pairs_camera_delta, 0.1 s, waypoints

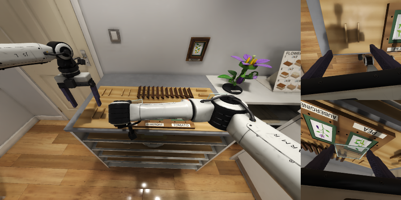R -89 59 546, -1 8 100, -98 18 -2, 99. L -335 22 532, 1 80 60, 100 -5 4, 115. Base. Head 3 43. Camera 503, 0 -73 -68

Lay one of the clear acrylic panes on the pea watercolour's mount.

R: position x=-17 y=+7 z=+10 rotation rx=+0.2 ry=+0.1 rz=+7.6 grip=-9 | L: position x=-1 y=+1 z=+0 rotation rx=+0.0 ry=-0.1 rz=+0.0 | base forward=-1 left=+0 turn_left=-0.1 | head pan=-0.2 tilt=-0.5
